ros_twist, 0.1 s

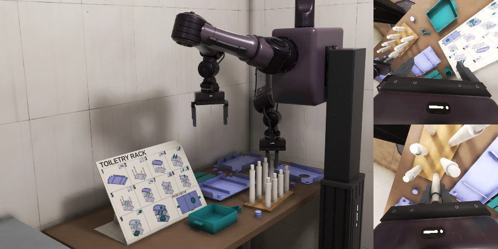R 222 -86 123, 0 0 -100, 85 53 0, 23. L 344 202 353, -1 0 -100, 71 71 -1, 110. Base. Camera -598 1539 685, 61 -77 -20, -79 -62 -3

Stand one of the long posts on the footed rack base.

right_twist: {linear: {x: 0.000, y: 0.000, z: 0.000}, angular: {x: 0.00, y: 0.00, z: 0.00}}
right_gripper: {position: 0.000}
left_twist: {linear: {x: 0.000, y: 0.000, z: 0.000}, angular: {x: 0.00, y: 0.00, z: 0.00}}
left_gripper: {position: 0.110}
cmd_vel: {linear: {x: 0.000, y: 0.000}, angular: {z: 0.00}}
